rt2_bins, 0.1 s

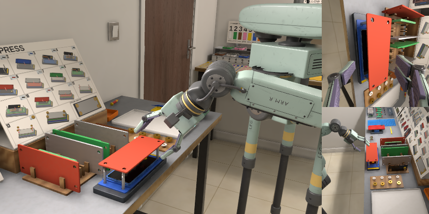R 632 -42 977, 31 -57 -76, 37 -67 65, 83. Base. Camera 1034 572 1306, -54 -78 -31, -83 56 3

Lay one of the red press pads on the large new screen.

0 131 122 127 148 138 128 37 128 128 128
